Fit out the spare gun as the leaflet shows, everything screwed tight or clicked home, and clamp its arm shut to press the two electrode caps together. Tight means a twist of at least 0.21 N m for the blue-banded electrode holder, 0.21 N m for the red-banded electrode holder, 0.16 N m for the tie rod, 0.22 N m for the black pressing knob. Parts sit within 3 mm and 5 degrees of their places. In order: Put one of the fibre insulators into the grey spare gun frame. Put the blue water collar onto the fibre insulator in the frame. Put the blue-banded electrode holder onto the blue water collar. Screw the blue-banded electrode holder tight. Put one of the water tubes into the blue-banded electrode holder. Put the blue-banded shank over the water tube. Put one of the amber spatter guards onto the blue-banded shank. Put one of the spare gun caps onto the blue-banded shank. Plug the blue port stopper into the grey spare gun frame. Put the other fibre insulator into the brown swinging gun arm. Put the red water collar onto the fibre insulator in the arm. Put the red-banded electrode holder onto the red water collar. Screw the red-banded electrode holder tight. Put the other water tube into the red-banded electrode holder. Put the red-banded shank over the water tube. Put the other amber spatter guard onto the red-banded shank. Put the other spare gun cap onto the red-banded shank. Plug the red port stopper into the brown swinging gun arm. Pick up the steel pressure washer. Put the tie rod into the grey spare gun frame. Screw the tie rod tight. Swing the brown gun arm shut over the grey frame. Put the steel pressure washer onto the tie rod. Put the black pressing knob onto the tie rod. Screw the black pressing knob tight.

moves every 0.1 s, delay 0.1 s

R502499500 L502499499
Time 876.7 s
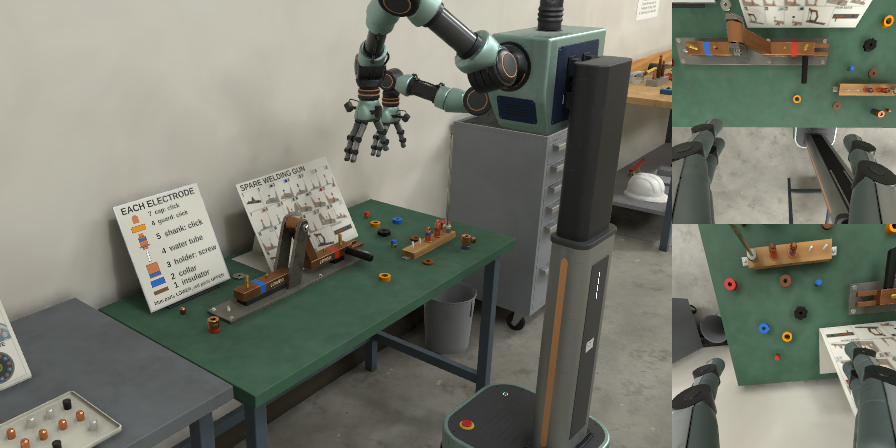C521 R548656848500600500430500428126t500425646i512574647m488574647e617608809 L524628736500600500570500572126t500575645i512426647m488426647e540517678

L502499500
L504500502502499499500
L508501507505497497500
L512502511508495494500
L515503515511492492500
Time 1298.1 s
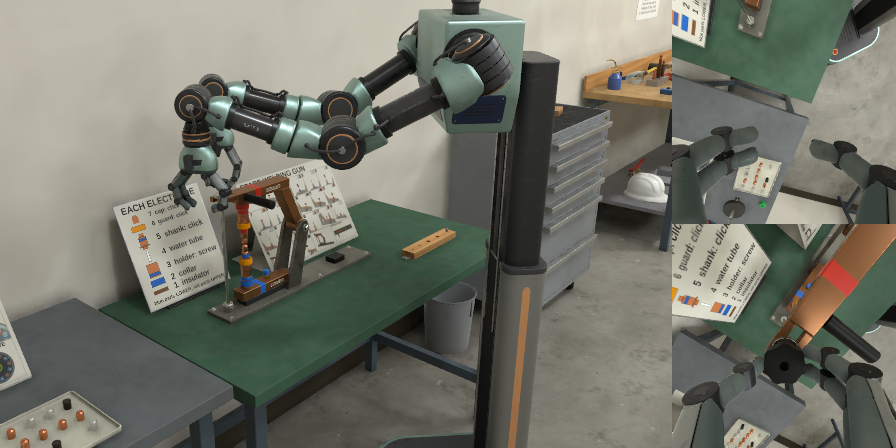C521 R425635690500600500600500496039t500472645i512528647m488528647e502593708 L427628617500600500590500456049t500533629i512468630m488468630e504590616

hold
hold
hold
hold
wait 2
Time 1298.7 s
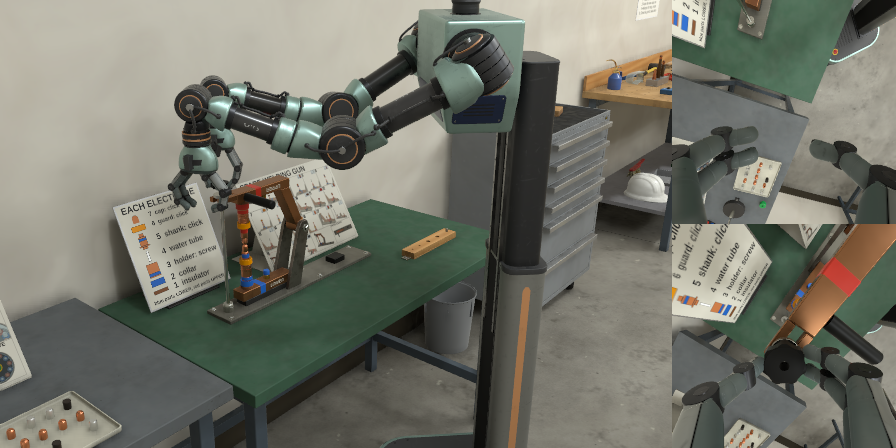C521 R425636690500600500600500496039t500472645i512528647m488528647e502593707 L427628617500600500590499456049t500533629i512468630m488468630e504590616

hold
R502500500t500517495i500486497m500487497
R502503500t500522492i500483495m500483495
R502504500
R502504501i500482495m500482495
hold
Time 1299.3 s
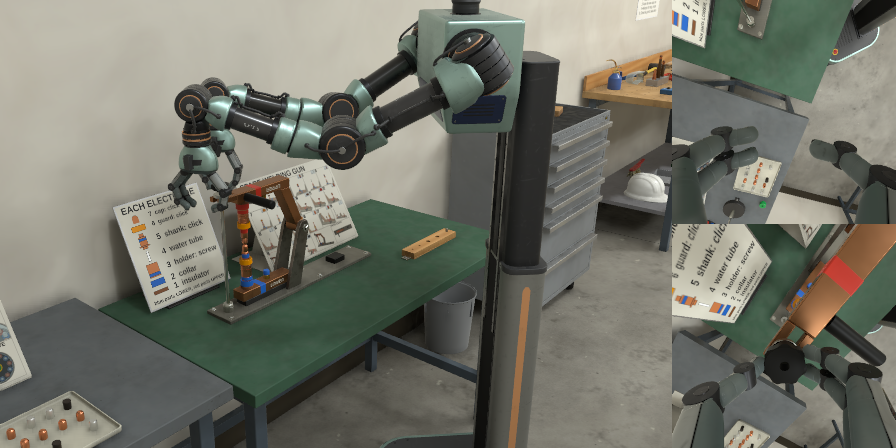C521 R425637690500600500600500496038t500473645i512528646m488528646e503594708 L427628617500600500590499456049t500533629i512468630m488468630e504590616

hold
R502500500500524500500
R502500500500548500500
R502500500500558500500
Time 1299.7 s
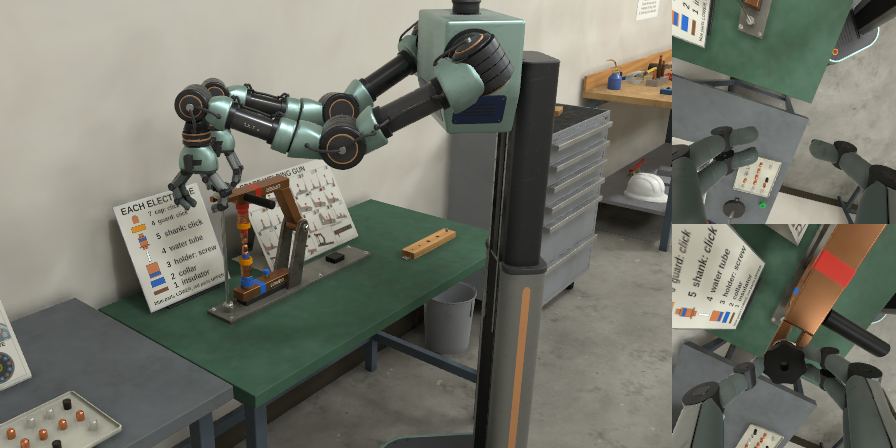C521 R425637690500600500593500464038t500472645i512527646m488527646e503593708 L427628617500600500590499456049t500533629i512468630m488468630e504590616

R502500500500559500500
R502500500500559500500
R502500500500560500500
R502500500500560500500
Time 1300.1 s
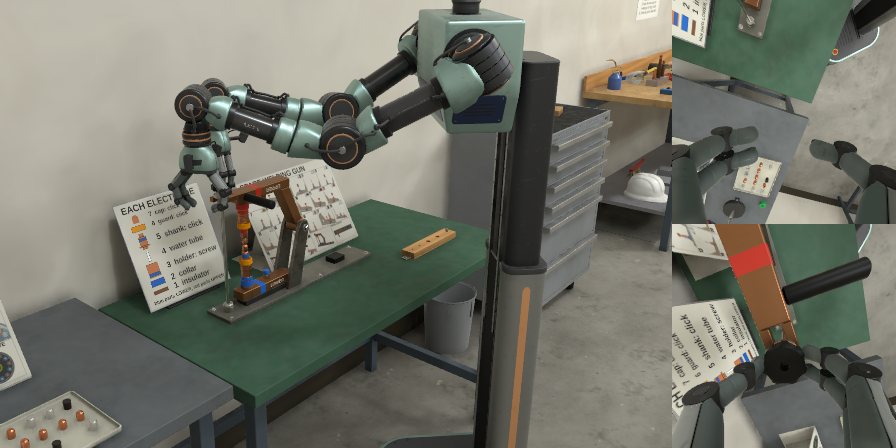C521 R425637690500600500534500406038t500472645i512527646m488527646e503593708 L427628617500600500590500456049t500533629i512468630m488468630e504590616

R502500500500558500500
R502500500500557500500
R502500500500558500500
R502500500500558500500
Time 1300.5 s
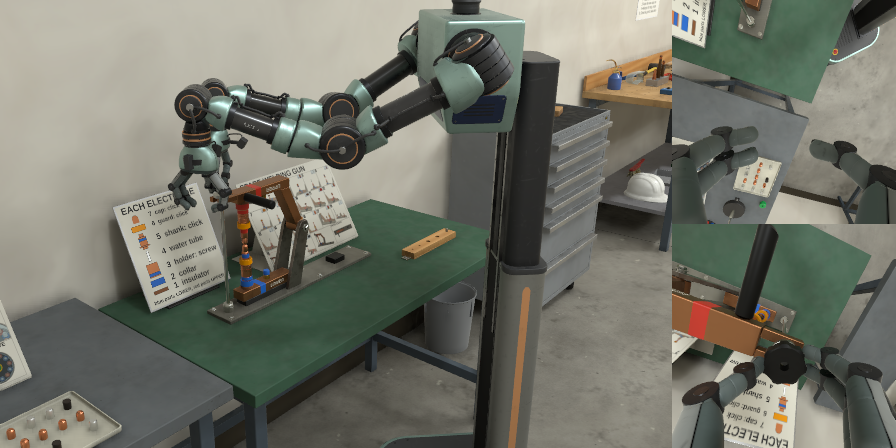C521 R426637690500600500452500412038t500472645i512527646m488527646e503593708 L427628617500600500590500456049t500533629i512468630m488468630e504590616

R502500500500559500500
R502500500500558500500
R502500500500559500500
R502500499500559500500
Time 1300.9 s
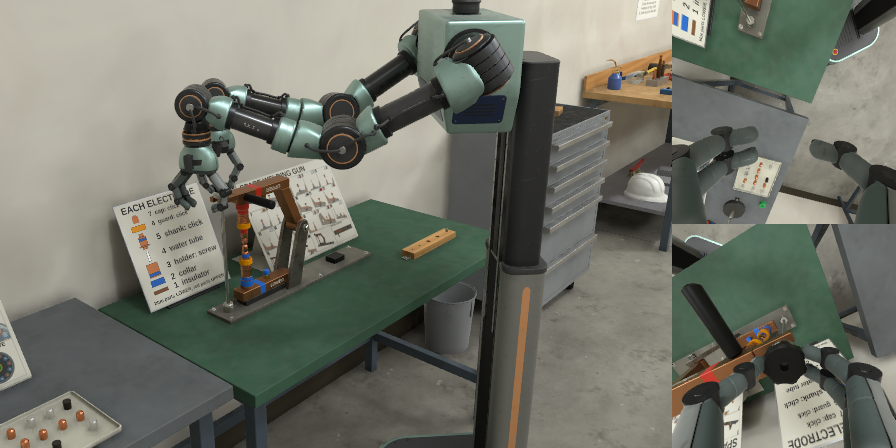C521 R426637690500600500402500479038t500472645i512527646m488527646e503594707 L427628617500600500590500456049t500533629i512468630m488468630e504590616

R502500499500558500500
R502500500500559500500
R502500500500559500500
R502500500500558500500
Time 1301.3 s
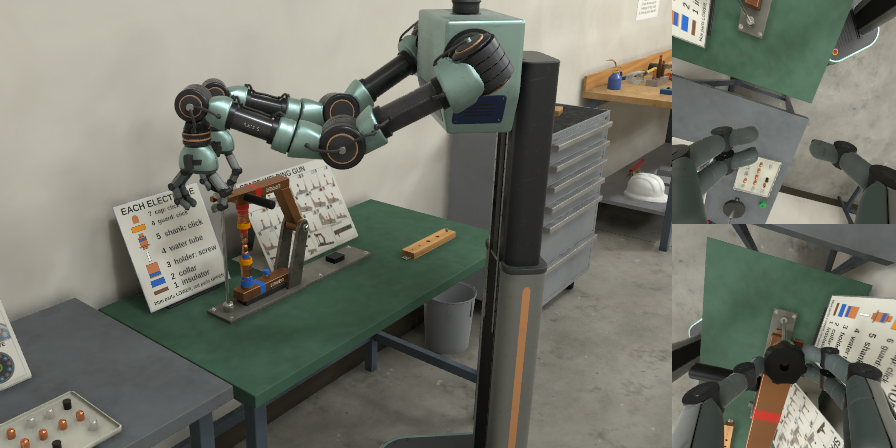C521 R426637690500600500420500559038t500473645i512527646m488527646e503594707 L427628617500600500590500456049t500533629i512468630m488468630e504590616

R502500500500558500500
R501500500500558500500
R501500500499558500500
R502500500499558500500
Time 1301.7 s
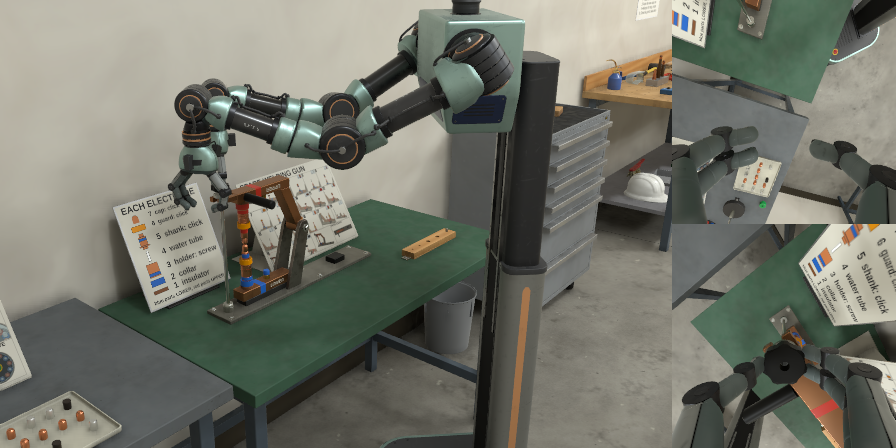C521 R425637690500600500491500600038t500473645i512528646m488528646e503593707 L427628617500600500590500456049t500533629i512468630m488468630e504590616

R502500500500559500500
R501500500500559500500
R501500500500558500500
R502500500499557500500
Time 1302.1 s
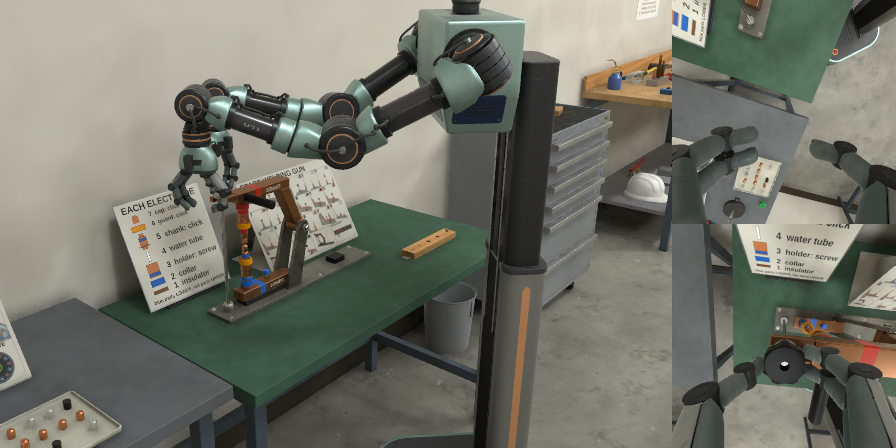C521 R425638690500600500570500572038t500473645i512528646m488527646e503593707 L427628617500600500590500456049t500533629i512468630m488468630e504590616

R502500500499541500500
R502500500500519500500
hold
R502500500
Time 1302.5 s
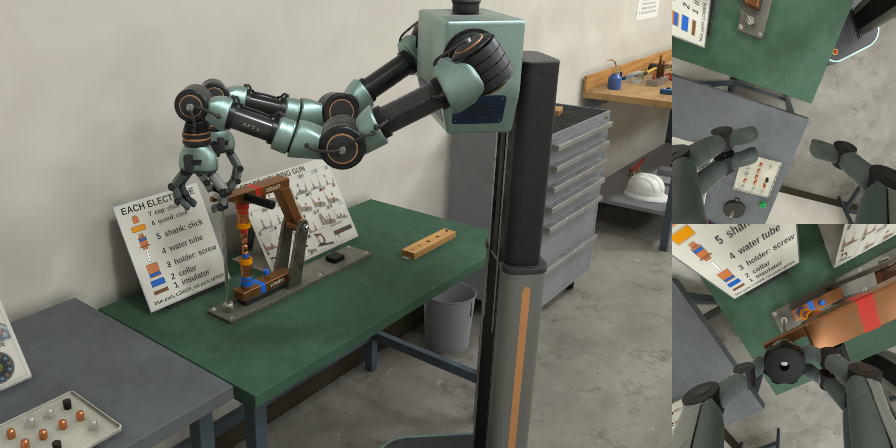C521 R425638690500600500591500541038t500473645i512527646m488527646e503593707 L427628617500600500590499456049t500533629i512468630m488468630e504590616

Rt500520494i500484496m500484496
Rt500509498i500493499m500493499
Rt500499500i500501500m500501500
Rt500498500i500502500m500502500
Rt500497500i500503500m500503500
Rt500497500i500504500m500504500
Rt500494500i500505500m500505500
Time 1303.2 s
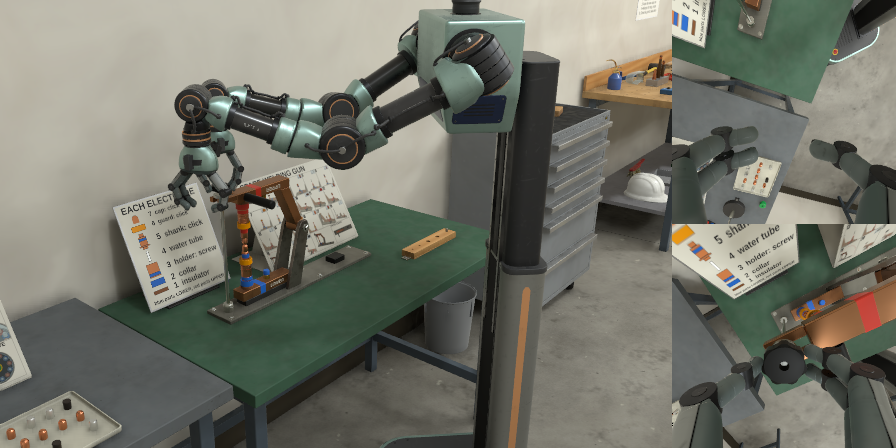C521 R425638690500600500591500542045t500469645i512531647m488530647e503594707 L427628617500600500590499456049t500533629i512468630m488468630e504590616

Rt500495500
Rm500503500
hold
R502499501500499500500
R501499500500483500500
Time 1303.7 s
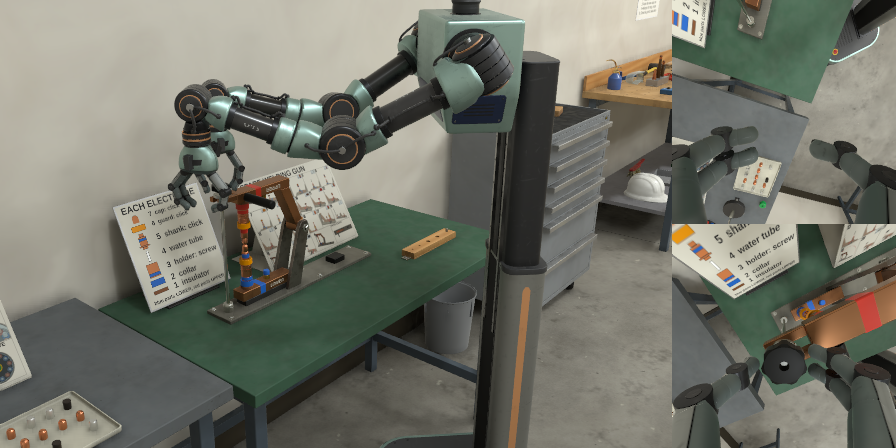C521 R426638690500600500591500542053t500464645i512534647m488534647e503594707 L427628617500600500590500456049t500533629i512468630m488468630e504590616

R501499500500461500500
R502499500500446500500
R503499501500442500500
R502499501500441500500
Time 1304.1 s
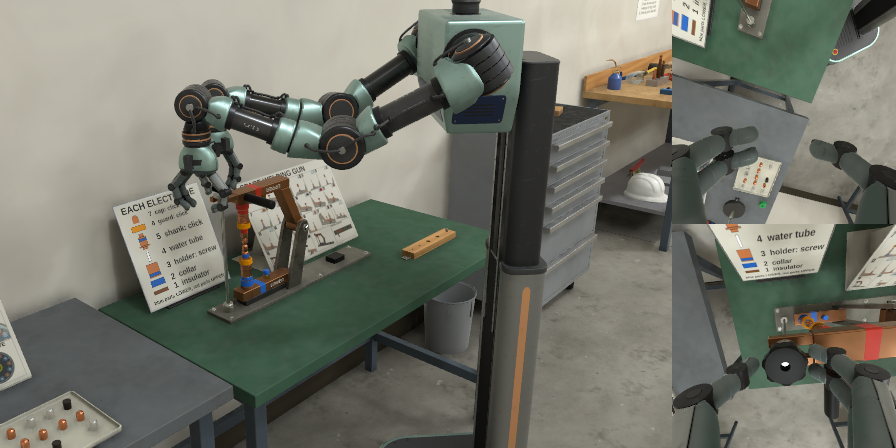C521 R425638690500600500553500585053t500464645i512534647m488535647e503594707 L427628617500600500590499456049t500533629i512468630m488468630e504590616

R502498501500440500500
R502498500500442500500
R502499500499442500500
R501499501499442500500
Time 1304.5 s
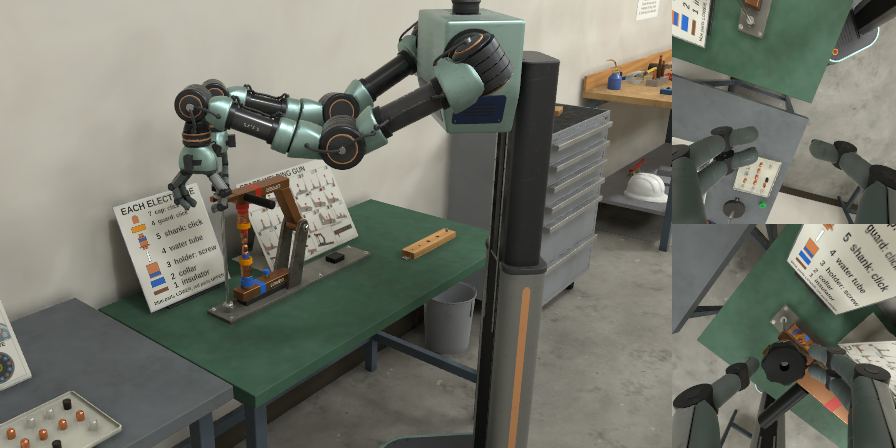C521 R426638690500600500470500596053t500464645i512534647m488535647e503593707 L427628617500600500590500456049t500533629i512468630m488468630e504590616

R501499501500442500500
R502499501500442501500
R502499500500442501500
R502499500500441500500
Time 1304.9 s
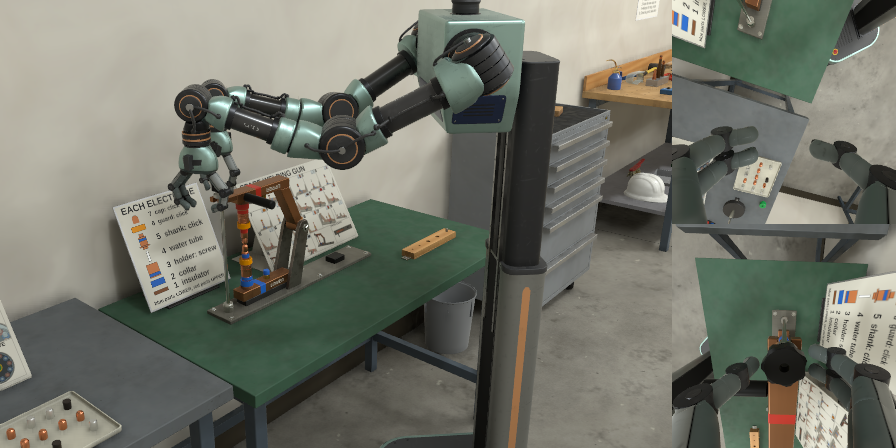C521 R426638690500600500409500542053t500464645i512534647m488535647e503594707 L427628617500600500590499456049t500533629i512468630m488468630e504590616

R502499500500440500500
R502499501500442500500
R502499501500442500500
R502499501500441500500
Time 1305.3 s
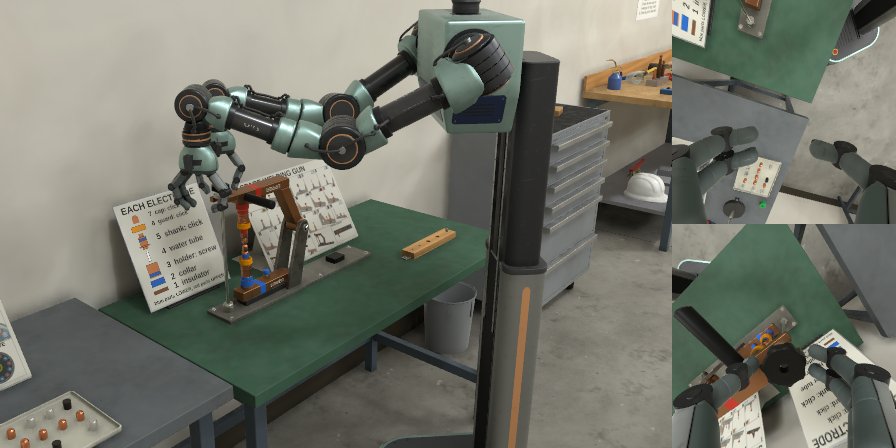C521 R426638690500600500409500459053t500464645i512534647m488535647e503594707 L427628617500600500590500456049t500533629i512468630m488468630e504590616

R502499501500441500500
R502499500500442500500
R501499500500442500500
R501498500500442500500
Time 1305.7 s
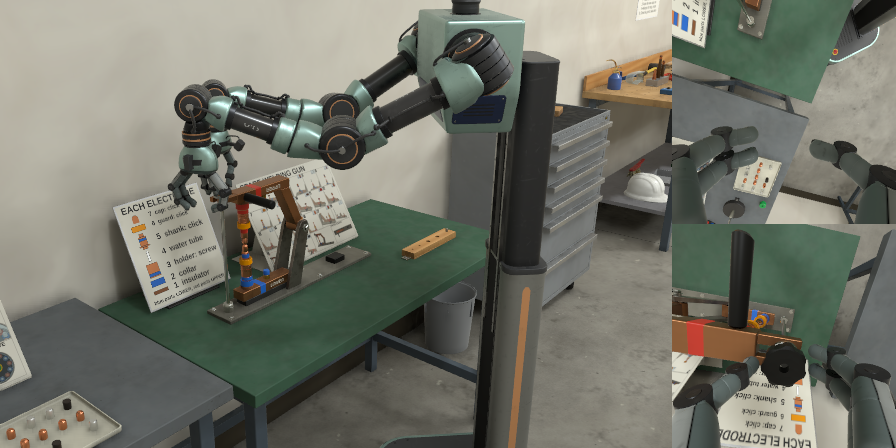C521 R426638690500600500472500404053t500464645i512534647m488535647e503594708 L427628617500600500590499456049t500533629i512468630m488468630e504590616

R502498501500443501500
R502499501500441501500
R502499500500441500500
R502499500500442500500
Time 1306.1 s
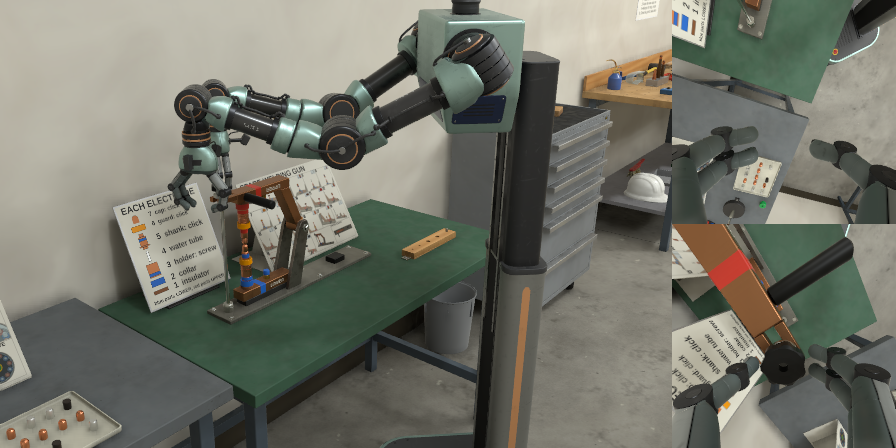C521 R425638690500600500553500415053t500464645i512534647m488535647e503594707 L427628617500600500590499456049t500533629i512468630m488468630e504590616

R502499500500441500500
R502499501500442500500
R501498501500452500500
R501499501500475501500
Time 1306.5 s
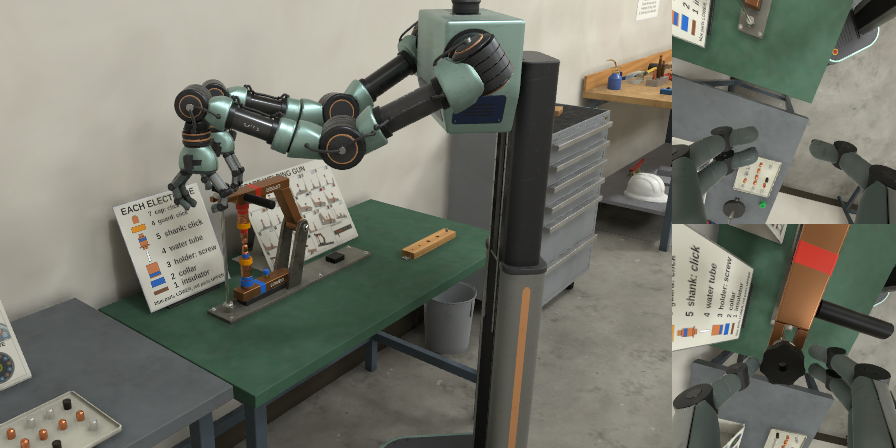C521 R426638690500600500599500484053t500464645i512534647m488535647e503593708 L427628617500600500590500456049t500533629i512468630m488468630e504590616

hold
hold
hold
Rt500505500i500495500m500495500
R502499500
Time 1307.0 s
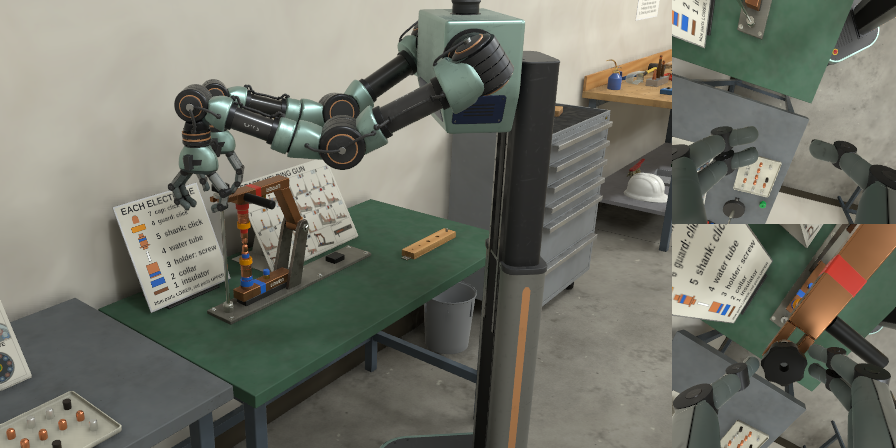C521 R425638690499600500600501497053t500464645i512534647m488535647e503594708 L427628617500600500590500456049t500533629i512468630m488468630e504590616

Ri500495500m500495500
Rt500505500i500495500m500495500
Rt500499500i500495500m500495500
Rt500499500i500495500m500495500
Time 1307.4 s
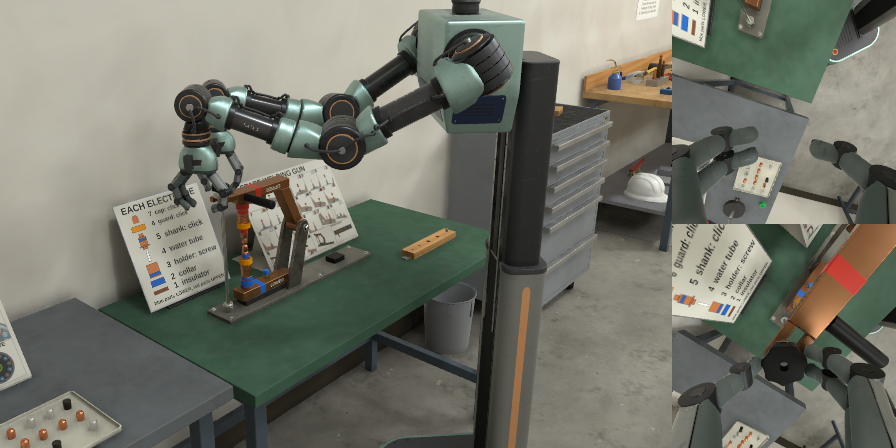C521 R425638690499600500600501496043t500469645i512529647m488529647e503594707 L427628617500600500590499456049t500533629i512468630m488468630e504590616

Ri500499500m500495500
Rt500503499i500498499m500498499
Rt500513497i500492498m500493498
Rt500521494i500486496m500488496
R501498501500511500500t500523493i500484495m500485495
R502498500500533500500i500483495m500483495
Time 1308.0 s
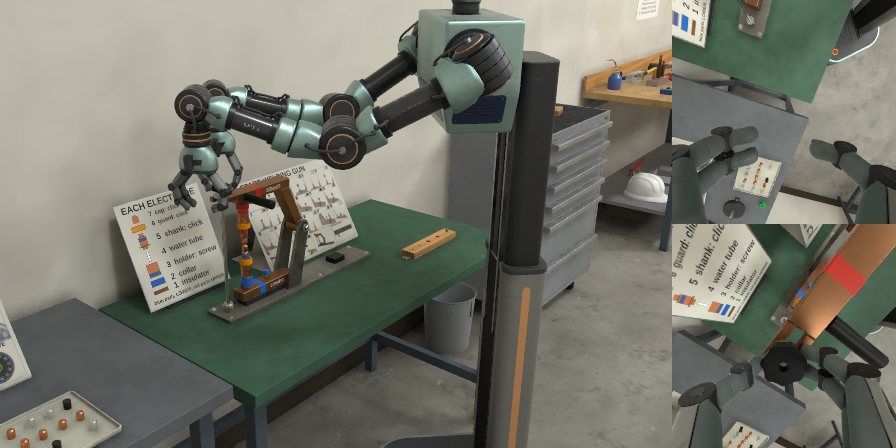C521 R425638690500600500600500495038t500470645i512526646m488526646e503594708 L427628617500600500590499456049t500533629i512468630m488468630e504590616

R502498500500550500500t500520494m500484495
R502498500500557500500t500514496i500488497m500488497
R502498500500559500500t500516496i500487497m500487497
R502498500500559500500t500519495i500485496m500485496
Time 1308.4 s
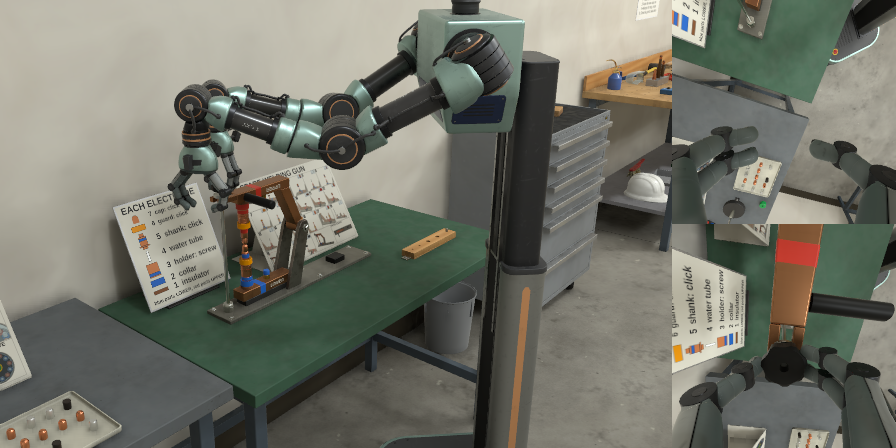C521 R425638690500600500572500431038t500470645i512526646m488526646e503594707 L427628617500600500590499456049t500533629i512468630m488468630e504590616

R502498500500558500500t500521493i500483495m500483495
R502498500500559500500
R502498500500560500500
R502498500500558500500
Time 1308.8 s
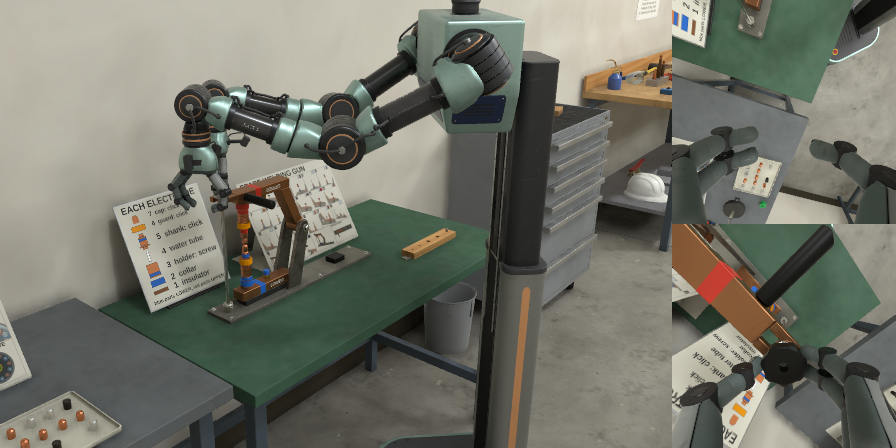C521 R425638690500600500496500400038t500470645i512525646m488525646e503594707 L427628617500600500590499456049t500533629i512468630m488468630e504590616

R502498500500559500500
R502498500500558501500
R502498500500558501500
R502498500500559500500t500519495i500485496m500485496
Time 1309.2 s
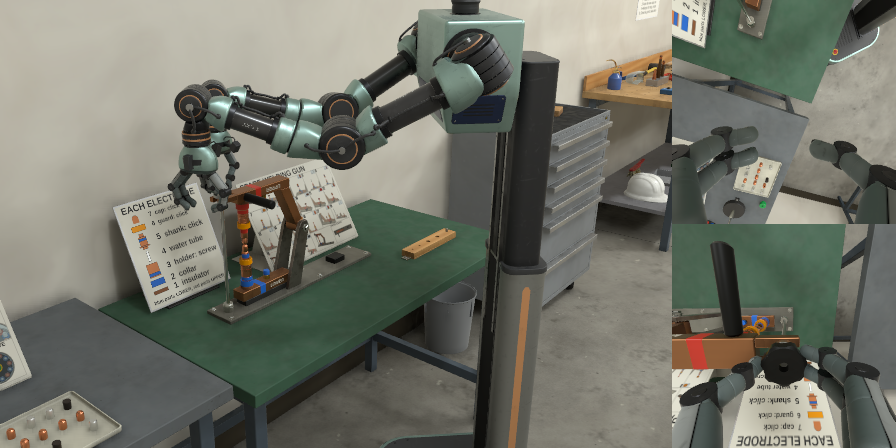C521 R425638690500600500422500437038t500471645i512525646m488525646e503594707 L427628617500600500590499456049t500533629i512468630m488468630e504590616

R502498500500559500500t500521493i500484495m500483495
R502498500500558500500
R502498500500559500500
R502498500500559500500
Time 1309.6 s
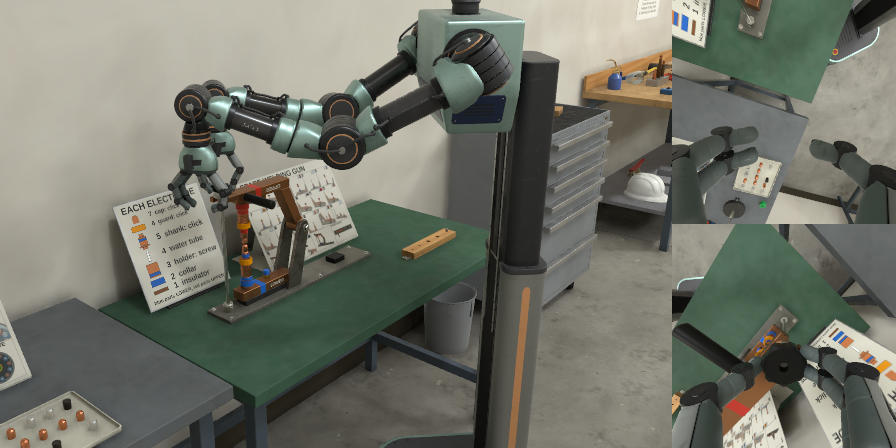C521 R425638690500600500402500519038t500471645i512525646m488525646e503593707 L427628617500600500590499456049t500533629i512468630m488468630e504590616

R502498500500558501500
R502498500500559501500
R502498500500558500500
R502498500500559500500t500516496i500488497m500487497
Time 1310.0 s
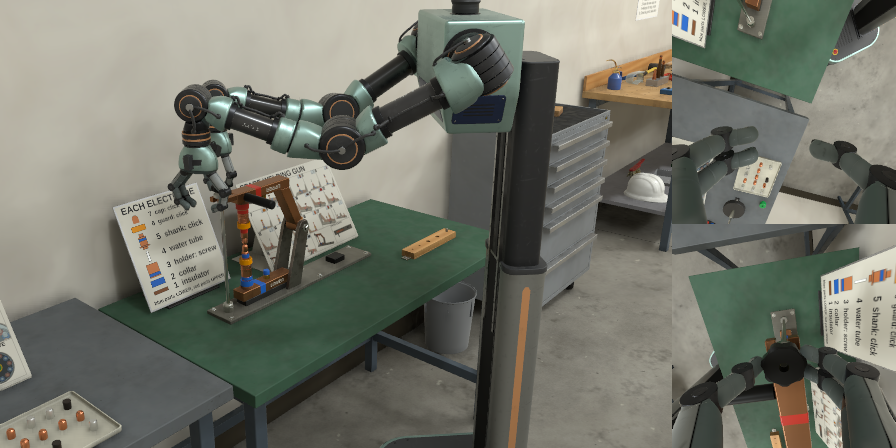C521 R425638690500600500448500586038t500471645i512525646m488525646e503594707 L427628617500600500590499456049t500533629i512468630m488468630e504590616

R502498500500559500500t500518495i500486496m500486496
R502498500500559500500t500521493i500483495m500483495
R502498500500559500500
R502498500500559501500t500520494i500484495m500484495
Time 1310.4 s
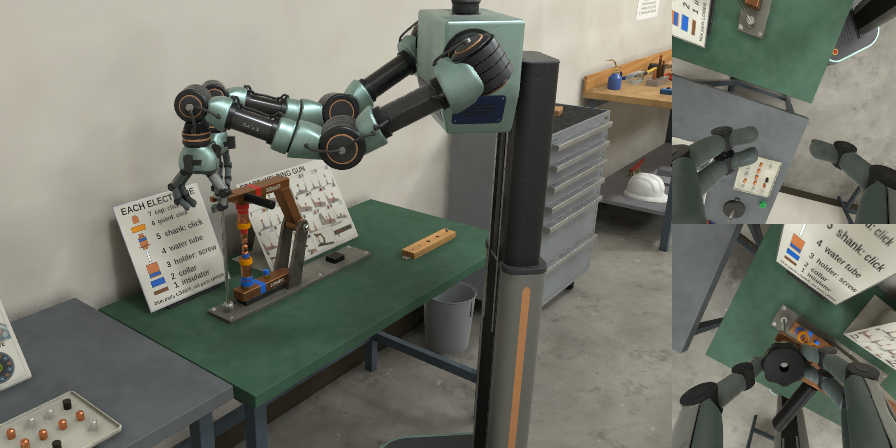C521 R425638690500600500531500595038t500471645i512525647m488525647e503594707 L427628617500600500590499456049t500533629i512468630m488468630e504590616

R502498500500558501500t500521494i500483495m500483495
R502498500500553500500
R502498500500534500500
Rt500521493
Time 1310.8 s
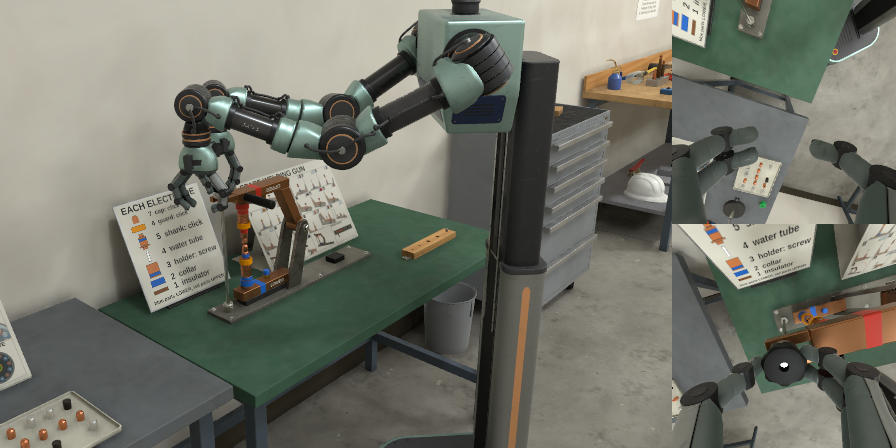C521 R425638690500600500589500546038t500471645i512525647m488525647e503594707 L427628617500600500590499456049t500533629i512468630m488468630e504590616

Rt500515496i500488497m500488497
hold
hold
Rt500515496
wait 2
Rt500510498i500492498m500491498
Rt500503499i500497499m500497499
Rt500499500i500501500m500501500
Rt500498500i500502500m500502500
Rt500497500i500503500m500503500
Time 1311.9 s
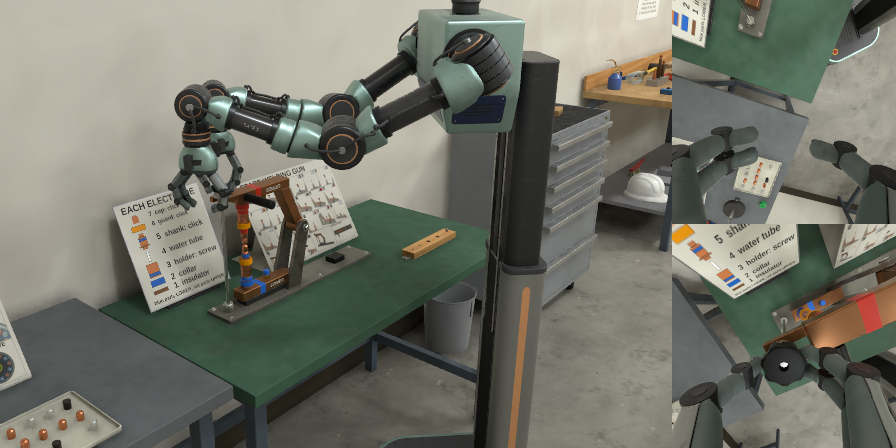C521 R425638690500600500591500542042t500468645i512527647m488527647e503594707 L427628617500600500590499456049t500533629i512468630m488468630e504590616

Rt500496500i500505500m500505500
Rt500494500i500508500m500508500
Rt500497500i500506500m500506500
Rt500499500
